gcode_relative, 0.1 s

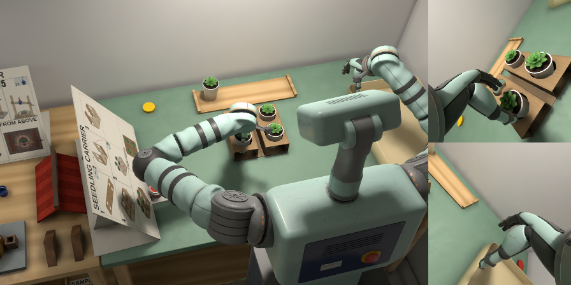R 556 -306 160, 0 0 -100, 100 5 0, 77, tips 13 -6 105, 18 84 106, 3 84 105. L 490 73 101, 0 0 -100, -96 29 0, 64, tips 12 1 104, 18 -75 106, 3 -76 105. Base. Camera -426 414 1363, 57 -15 -81, -24 -97 1

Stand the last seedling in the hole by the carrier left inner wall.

T1 G91 G1 X0.0 Y0.0 Z0.0 A0.0 B0.0 C0.0 S77.0
T2 G91 G1 X12.9 Y2.3 Z10.7 A0.0 B0.0 C0.0 S77.6
T2 M100 (thumb) 0.0 -1.6 0.1
